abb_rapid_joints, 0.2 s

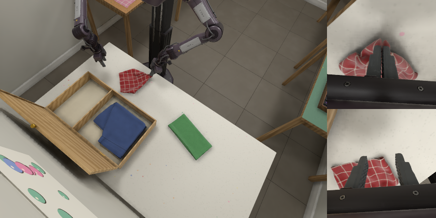R joints 50 24 -73 70 -75 -24 -2, 452 -87 141, -11 12 -99, -78 -63 1, 43. L joints -5 59 -62 105 -6 -29 41, 266 198 56, 29 -25 -93, 66 75 1, 2. Torso joints 944. Base. Camera 937 681 1208, -39 -19 -90, -59 80 9
T_ROB_R: MoveAbsJ [49.6,23.6,-73.0,70.3,-75.3,-24.5,-2.4], vmax, fine, tool0;
T_ROB_R: g_MoveTo 42.6;
T_ROB_L: MoveAbsJ [-4.8,59.2,-62.1,105.1,-6.3,-29.3,40.6], vmax, fine, tool0;
T_ROB_L: g_MoveTo 1.8;
Set_torso [944.1];
Set_base [0.0,0.0,0.0];

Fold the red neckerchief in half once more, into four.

T_ROB_R: MoveAbsJ [50.7,16.2,-75.2,63.2,-73.0,-26.2,-4.3], vmax, fine, tool0;
T_ROB_R: g_MoveTo 39.6;
T_ROB_L: MoveAbsJ [-4.9,59.2,-62.2,105.1,-6.2,-29.3,40.6], vmax, fine, tool0;
T_ROB_L: g_MoveTo 0.3;
Set_base [-0.1,-0.1,0.0];
